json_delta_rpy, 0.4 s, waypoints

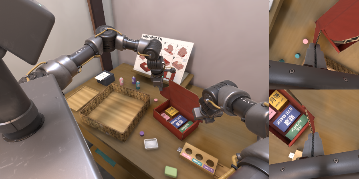R 660 -49 178, 42 23 -88, 79 -57 22, 2. L 654 250 182, 28 1 -96, -74 -63 -22, 2. Base. Camera 132 -267 751, 42 66 -62, 82 -57 -5

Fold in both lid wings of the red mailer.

{"right": {"position": {"x": -20.9, "y": 23.7, "z": -7.9}, "rotation": {"roll": 8.5, "pitch": 1.2, "yaw": -27.5}, "grip": 0.00}, "left": {"position": {"x": -17.1, "y": -21.7, "z": -7.7}, "rotation": {"roll": -8.6, "pitch": 0.2, "yaw": 27.3}, "grip": 0.00}}
